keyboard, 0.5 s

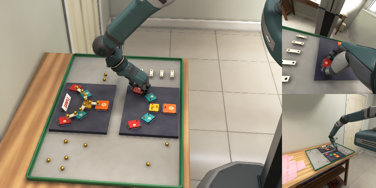R -12 906 1076, 7 95 31, 87 9 -49, 21, tips 14 21 125, 15 70 126, 7 43 68. Base. Camera 945, -1 66 75, 100 1 0

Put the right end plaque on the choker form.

> d2 f1 s4 i1 x15
